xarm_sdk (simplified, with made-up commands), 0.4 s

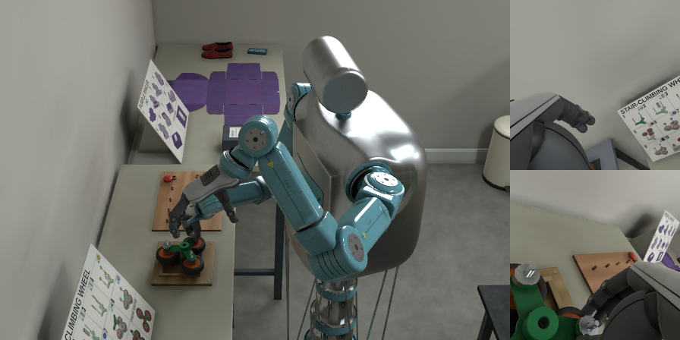R 386 -242 78, 1 0 -100, 22 -98 0, 18, tips 14 29 124, 24 62 125, 6 63 125. L 464 327 593, 0 0 -100, -100 0 0, 96, tips 15 12 123, 21 -106 124, 4 -106 125. Base. Camera 668 1327 1437, -24 -78 -58, -96 29 0
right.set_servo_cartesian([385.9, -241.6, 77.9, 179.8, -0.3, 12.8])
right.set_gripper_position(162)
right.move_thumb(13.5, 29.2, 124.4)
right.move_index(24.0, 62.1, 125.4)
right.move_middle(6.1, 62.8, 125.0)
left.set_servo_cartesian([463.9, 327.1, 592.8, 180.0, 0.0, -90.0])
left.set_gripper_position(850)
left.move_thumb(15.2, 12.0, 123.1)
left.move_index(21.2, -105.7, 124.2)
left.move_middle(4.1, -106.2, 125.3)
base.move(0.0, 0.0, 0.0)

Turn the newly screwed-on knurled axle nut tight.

right.set_servo_cartesian([385.7, -241.0, 79.0, 179.8, -0.1, 12.8])
right.set_gripper_position(170)
right.move_thumb(13.1, 27.9, 124.1)
right.move_index(23.8, 63.4, 125.5)
right.move_middle(6.5, 64.2, 124.9)
left.set_servo_cartesian([464.1, 327.7, 592.5, 180.0, 0.0, -90.0])
base.move(-0.1, -0.1, 0.0)
